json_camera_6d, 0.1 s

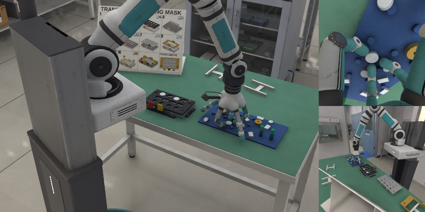R 267 67 1528, 1 83 56, 83 -31 46, 30, tips 0 -23 133, 112 -36 129, 13 18 133, -14 18 133, -113 -36 129. Base. Camera 919, -1 -83 -56
{"arm": {"position": [0.267, 0.067, 1.528], "rotation": [-0.555, -0.459, 0.694, 0.832, -0.314, 0.458], "gripper": 0.030, "thumb": [0.000, -0.023, 0.133], "index": [0.112, -0.036, 0.129], "middle": [0.013, 0.018, 0.133], "ring": [-0.014, 0.018, 0.133], "little": [-0.113, -0.036, 0.129]}, "base": [0.000, 0.000, 0.000]}

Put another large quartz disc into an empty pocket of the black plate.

{"arm": {"position": [0.267, 0.067, 1.528], "rotation": [-0.555, -0.459, 0.693, 0.832, -0.314, 0.458], "gripper": 0.019, "thumb": [0.000, -0.017, 0.133], "index": [0.112, -0.037, 0.129], "middle": [0.010, 0.014, 0.133], "ring": [-0.010, 0.013, 0.133], "little": [-0.113, -0.036, 0.129]}, "base": [0.000, 0.000, 0.000]}
